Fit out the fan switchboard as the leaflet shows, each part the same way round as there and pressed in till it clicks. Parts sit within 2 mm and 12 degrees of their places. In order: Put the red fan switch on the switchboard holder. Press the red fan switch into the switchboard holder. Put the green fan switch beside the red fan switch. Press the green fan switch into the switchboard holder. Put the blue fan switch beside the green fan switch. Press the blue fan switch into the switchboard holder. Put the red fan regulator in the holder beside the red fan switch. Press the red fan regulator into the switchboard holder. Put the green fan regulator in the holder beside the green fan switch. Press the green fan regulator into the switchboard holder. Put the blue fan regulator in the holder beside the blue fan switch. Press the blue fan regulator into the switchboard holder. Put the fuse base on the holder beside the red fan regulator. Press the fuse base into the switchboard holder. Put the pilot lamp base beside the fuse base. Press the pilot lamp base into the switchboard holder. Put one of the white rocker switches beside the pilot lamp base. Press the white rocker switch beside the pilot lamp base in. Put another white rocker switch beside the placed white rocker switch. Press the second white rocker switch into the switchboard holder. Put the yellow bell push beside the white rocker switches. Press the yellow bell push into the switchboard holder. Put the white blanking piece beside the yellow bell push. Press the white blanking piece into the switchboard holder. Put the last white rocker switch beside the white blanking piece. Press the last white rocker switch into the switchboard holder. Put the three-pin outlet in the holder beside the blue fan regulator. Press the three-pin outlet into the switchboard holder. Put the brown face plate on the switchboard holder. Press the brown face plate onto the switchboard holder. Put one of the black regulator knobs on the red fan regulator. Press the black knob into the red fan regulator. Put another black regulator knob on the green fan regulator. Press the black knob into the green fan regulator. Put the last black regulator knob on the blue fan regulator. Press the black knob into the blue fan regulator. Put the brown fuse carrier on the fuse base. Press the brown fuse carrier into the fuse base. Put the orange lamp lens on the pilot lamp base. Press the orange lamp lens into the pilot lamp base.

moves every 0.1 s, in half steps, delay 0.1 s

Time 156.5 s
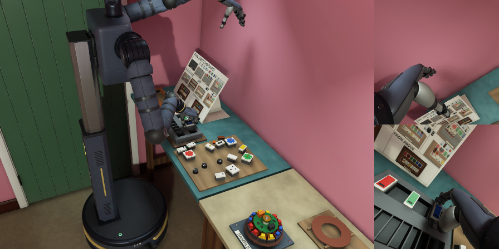C534 R515747608503600501591497542036t515522624i524573625m506573625r489542556l478542551e478695517 L564618638500600500408500460096t515512623i521394624m504394625r487393622l472396602e487601679

hold
Rt501514497i499493499m500493498
R502500499t500500499i499500500m500499500
Rt500499500i500502500m500501500
Rt500498500i500503500m500503500
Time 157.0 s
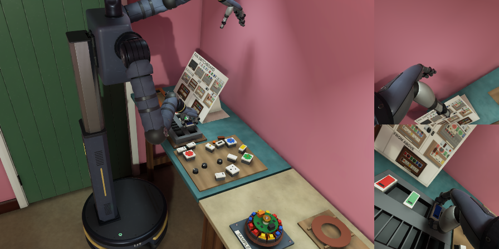C534 R515747608502600501591497542039t515520624i523574625m507573625r489542556l478542551e478695517 L564618638500600500408500460096t515512623i521394624m504394625r487393622l472396602e487601679

R500498500t500497500i500504500m500504500
Rt500495500i500505500m500506500r500499502l500499501
R501492502i500503500m500503500r501497503l500499504
R501484502r500499506l500499503
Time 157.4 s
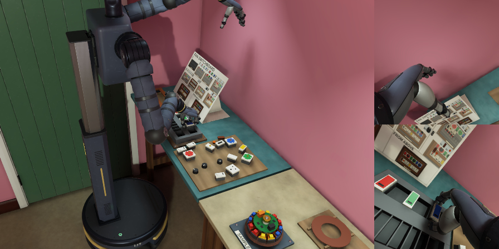C534 R516747608502600501591497542048t515516624i523579625m507579625r490542557l478541552e478695517 L564618638500600500408500460096t515512623i521394624m504394625r487393622l472396602e487601679

R498474501501500497500t500499500r500499504l501499505
R497470497503502492500r500500503
R497476497503502492500r500500502l500500503
R497488499502500495500r500500502l500500502
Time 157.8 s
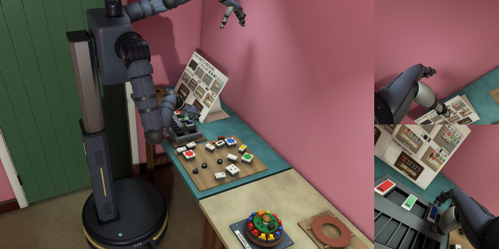C534 R515741608506600503591493541050t515514624i523579625m507579625r490540562l478540557e478695516 L564618638500600500408500460096t515512623i521394624m504394625r487393622l472396602e487601679

Rr500500502
Rr500500502
Rr500500502l501500501
Rt500509500i500492500m500491500l501499501
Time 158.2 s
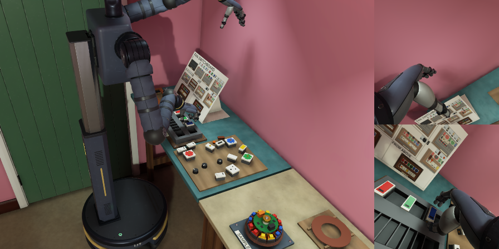C534 R515740608507600503591492541050t515514624i523579625m507579625r490540565l478540559e477695515 L564618638500600500408500460096t515512623i521394624m504394625r487393622l472396602e487601679

Rt500512500i500488500m500488500
Rt500512500i500488500m500488500
Rt500510500i500492500m500495500
Rt500502500i500495500m500495500
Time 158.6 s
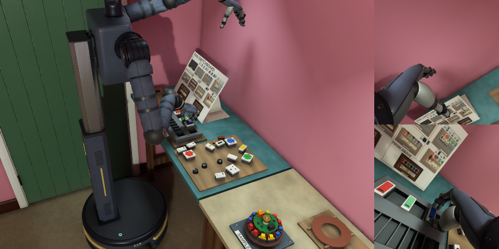C534 R515740608507600503591492541027t515526624i524567625m507567625r490540566l479539560e477695515 L564618638500600500408500460096t515512623i521394624m504394625r487393622l472396602e487601679

Rt500503500i500496500m500496500
Rt500499500i500499500m500499500
Rt501511497i499495498m499495498r500500499l500500499
Rt500502500i500499500m500499500r500500501l500501500
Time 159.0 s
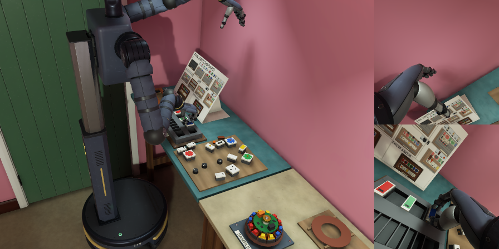C534 R515740608507600503591492541020t515529624i523563625m507564625r490540566l479539560e477695515 L564618638500600500408500460096t515512623i521394624m504394625r487393622l472396602e487601679

Rt501507498i500496499m500496498r500500499l500500499
Rt501515495i499492498m500492497r500500498l500501498
Rt500501500i500499500m500499500r500501500l501500500
Rt500506498i500498499m500497499r500501499l500500499
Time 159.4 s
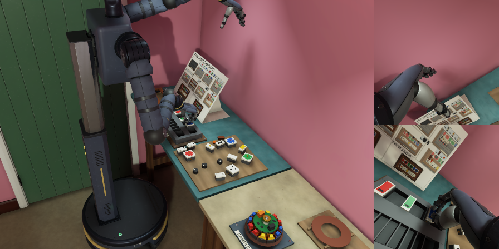C534 R515740608507600503591492541000t516542621i523556624m506557623r490540564l479540558e477695515 L564618638500600500408500460096t515512623i521394624m504394625r487393622l472396602e487601679

R499502498t499489504i501507502m500506503r500500502l500500501
Rl500500501
hold
Ri500501500
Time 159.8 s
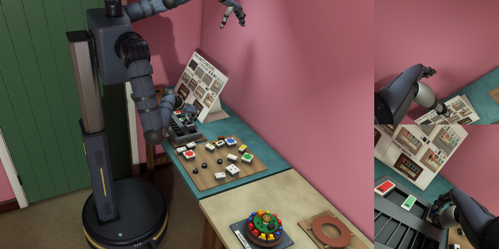C534 R515741608507600503591492541014t515533624i524562625m506562625r490540566l479539559e477695515 L564618638500600500408500460096t515512623i521394624m504394625r487393622l472396602e487601679

R500502500
R500504500
R500504500
R500512500
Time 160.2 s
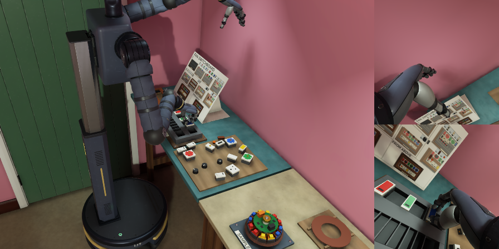C534 R515741608507600503591492541016t515531625i523562625m506562625r490540566l479539559e477695515 L564618638500600500408500460096t515512623i521394624m504394625r487393622l472396602e487601679

R500520500m500501500
R500524500
R500524500
R499530498
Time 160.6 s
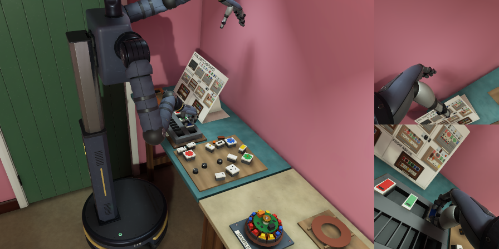C534 R515743608508600504591491542016t515530625i523561625m506561625r490540566l479539559e477695515 L564618638500600500408500460096t515512623i521394624m504394625r487393622l472396602e487601679

R499534498i501502501
R500528500
Rt501502499m501502501
Rm501503501
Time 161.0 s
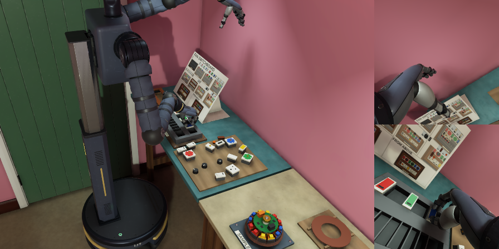C534 R515745608508600504591491541016t515530624i523561625m506561625r490540566l479539559e476695516 L563618637500600500408500460096t515512623i521394624m504394625r487393622l472396602e487601679

L507504506
Rt501503500i501503502
R499518498t501493500i501515502m500514502e506498499
R497502499t501483500i502525501m500525501
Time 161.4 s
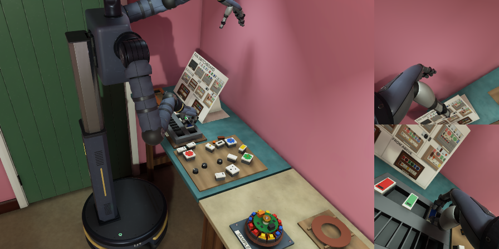C534 R515745608508600505591490541017t515530624i523560625m507562625r490540566l479539559e476695516 L563618637500600500408500460096t515512623i521394624m504394625r487393622l472396602e487601679

R500484500t501481500i502528500m499526500
R504468500t500489500i500518499m499515499
R501460482499514503500t500498500i499500500m500499500 L499498498
R496466449499540503500i499493500m500493500
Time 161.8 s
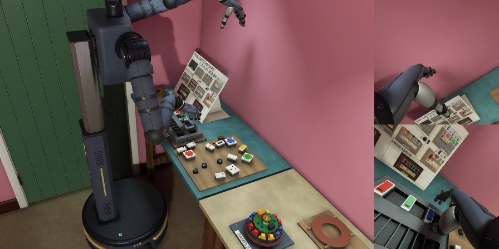C534 R516740608507600503591492540060t516513624i524587625m506587625r490540566l479539559e477695515 L565618638500600500408500460096t515512623i521394624m504394625r487393622l472396602e487601679

R497474422499562503500m500493500
R500482408499574503500i500496500m500496500e448506493
R500488403500578504500
R501496401500578504500
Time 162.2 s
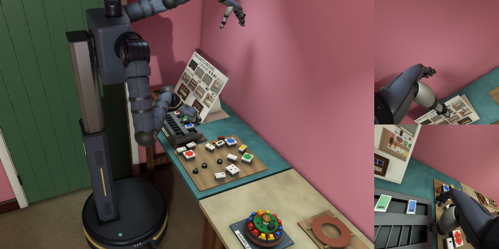C534 R515735590505600500600495495051t515514624i524580625m506580625r490540566l479539559e468696513 L564618637500600500408500460096t515512623i521394624m504394625r487393622l472396602e487601679

R500504399500578504500
R500512399499580503500e453502504
R499522402499580503500e458504508
R500534403500578504500e456506515
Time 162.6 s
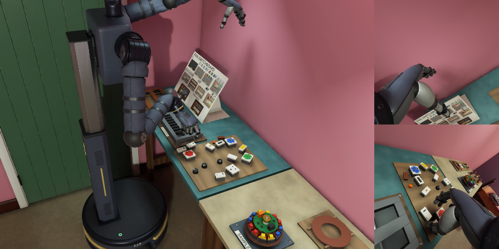C534 R515736569502600500580498440051t515514624i524579625m506579625r490540566l479539559e457696513 L564618638500600500408500460096t515512623i521394624m504394625r487393622l472396602e487601679

R498536419502568504500e462506517
R499530441501552502500e475504518
R499520465498532501500e488504512
R498510486498514501500
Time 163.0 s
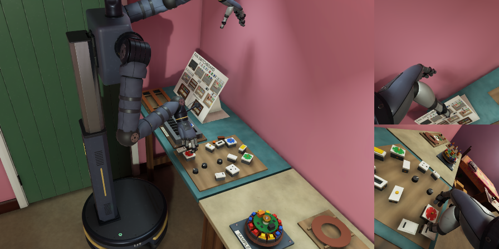C534 R515743553500600501546501411051t515514624i524579625m506579625r490540566l479539559e449697516 L564618638500600500408500460096t515512623i521394624m504394625r487393622l472396602e487601679

hold
hold
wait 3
R503500501
hold
